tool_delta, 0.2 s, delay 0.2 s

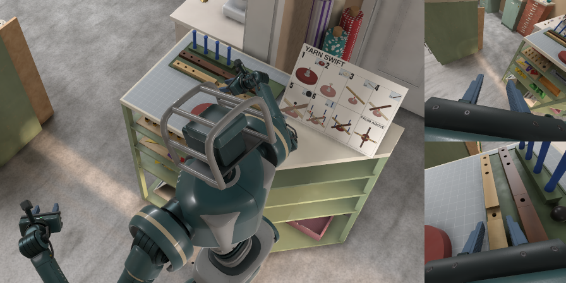R 61 1572 1420, -63 65 42, 56 0 83, 44. L -500 1374 732, -14 56 82, 99 1 16, 46. Base. Camera 1598, 1 81 58, 100 -1 0

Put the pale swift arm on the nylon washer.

R500500500500500500457 L500500500500500500500 B500500500
